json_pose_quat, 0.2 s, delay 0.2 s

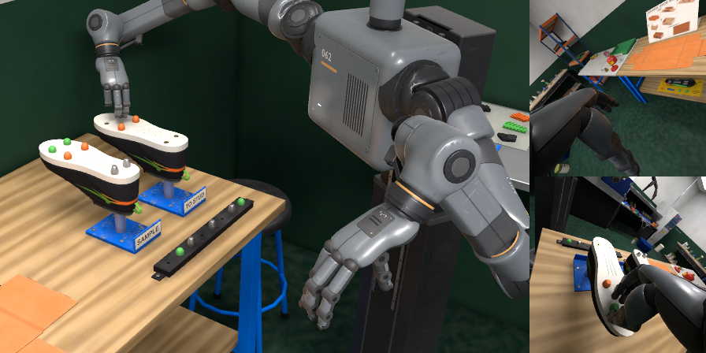R 407 -594 200, 0 0 -100, 15 99 0, 21, tips 16 27 124, 25 64 124, 6 66 124, -13 41 60. L 413 471 383, 0 0 -100, -100 0 0, 96, tips 17 13 122, 29 -106 123, 6 -107 125, -18 -107 121. Base. Camera 880 1077 978, -42 -77 -49, -89 45 5
{"right": {"position": [0.407, -0.594, 0.200], "rotation": [0.001, 0.073, 0.997, -0.001], "gripper": 0.021, "thumb": [0.016, 0.027, 0.124], "index": [0.025, 0.064, 0.124], "middle": [0.006, 0.066, 0.124], "ring": [-0.013, 0.041, 0.060]}, "left": {"position": [0.413, 0.471, 0.383], "rotation": [0.000, -0.707, 0.707, 0.000], "gripper": 0.096, "thumb": [0.017, 0.013, 0.122], "index": [0.029, -0.106, 0.123], "middle": [0.006, -0.107, 0.125], "ring": [-0.018, -0.107, 0.121]}, "base": [0.000, 0.000, 0.000]}

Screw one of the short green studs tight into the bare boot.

{"right": {"position": [0.409, -0.596, 0.202], "rotation": [0.001, -0.405, 0.914, -0.005], "gripper": 0.022, "thumb": [0.017, 0.027, 0.124], "index": [0.026, 0.065, 0.125], "ring": [-0.013, 0.040, 0.065]}, "left": {"position": [0.413, 0.472, 0.382]}}
